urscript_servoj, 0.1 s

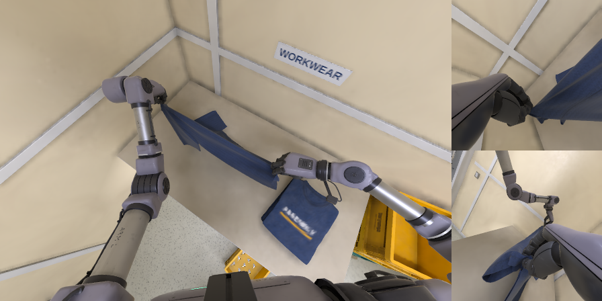R joints -27 71 124 -70 36 117, 323 -214 335, 14 31 -94, 40 85 34, 0, tips 12 46 121, 21 56 126, 5 58 126, -11 49 122, -29 50 109. L joints 45 0 76 13 -83 -42, 697 241 338, 17 20 -97, -77 64 0, 0, tips 15 -52 119, 21 -57 124, 5 -56 124, -11 -54 121, -30 -54 109. Torso joints 690. Base. Camera 216 -6 897, 36 -4 -93, -11 -99 0
servoj([-0.4789, 1.2470, 2.1634, -1.2264, 0.6230, 2.0416]) # right
rq_move(255) # right
set_thumb([0.012, 0.046, 0.121]) # right
set_index([0.021, 0.056, 0.126]) # right
set_middle([0.005, 0.058, 0.126]) # right
set_ring([-0.011, 0.049, 0.122]) # right
set_little([-0.029, 0.050, 0.109]) # right
servoj([0.7864, -0.0076, 1.3196, 0.2232, -1.4506, -0.7303]) # left
rq_move(255) # left
set_thumb([0.015, -0.052, 0.119]) # left
set_index([0.021, -0.057, 0.124]) # left
set_middle([0.005, -0.056, 0.124]) # left
set_ring([-0.011, -0.054, 0.121]) # left
set_little([-0.030, -0.054, 0.109]) # left
set_torso([0.690])
set_base([0.000, 0.000, 0.0000])

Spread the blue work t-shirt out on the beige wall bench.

servoj([-0.4605, 1.1992, 2.1504, -1.2653, 0.6634, 2.0531]) # right
set_thumb([0.021, 0.080, 0.099]) # right
set_index([0.019, 0.030, 0.113]) # right
set_middle([0.005, 0.042, 0.119]) # right
set_ring([-0.011, 0.048, 0.121]) # right
set_little([-0.029, 0.049, 0.109]) # right
servoj([0.7791, -0.0076, 1.3137, 0.2234, -1.4376, -0.7336]) # left
set_thumb([0.021, -0.079, 0.101]) # left
set_index([0.019, -0.037, 0.115]) # left
set_middle([0.005, -0.046, 0.119]) # left
set_ring([-0.012, -0.054, 0.121]) # left
set_little([-0.030, -0.055, 0.110]) # left
set_torso([0.715])
set_base([0.000, 0.000, 0.0001])
